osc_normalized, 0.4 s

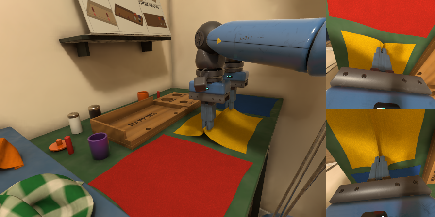R 351 -80 41, 0 0 -100, 100 0 0, 2. L 351 110 42, 0 0 -100, 100 0 0, 2. Base. Camera 170 531 249, 59 -74 -33, -79 -61 -6

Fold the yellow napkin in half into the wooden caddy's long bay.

[-0.002, 0.003, 0.277, -0.003, -0.098, 0.001, 1.00, -0.002, -0.002, 0.277, -0.001, -0.094, 0.000, 0.98, 0.000, 0.000, 0.000]
